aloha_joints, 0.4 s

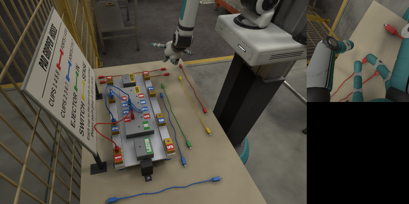R joints -2 37 138 -80 42 12, 372 -150 90, -3 -65 -76, 35 70 -62, 37, tips 0 -27 147, 113 -37 129, 16 21 147, -15 21 146, -111 -36 131. Torso joints 806. Base. Camera 674 709 668, -16 -67 -73, -97 23 1
[-0.043, 0.653, 2.405, -1.392, 0.725, 0.206, 0.23, 0.000, -0.027, 0.147, 0.113, -0.037, 0.129, 0.016, 0.021, 0.147, -0.015, 0.021, 0.146, -0.111, -0.036, 0.131, 0.806, 0.000, 0.000, 0.000]

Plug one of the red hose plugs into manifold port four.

[-0.081, 0.772, 2.484, -1.581, 0.790, 0.230, 0.23, 0.000, -0.026, 0.147, 0.113, -0.037, 0.129, 0.016, 0.021, 0.147, -0.015, 0.021, 0.146, -0.113, -0.037, 0.129, 0.806, 0.000, 0.000, 0.000]
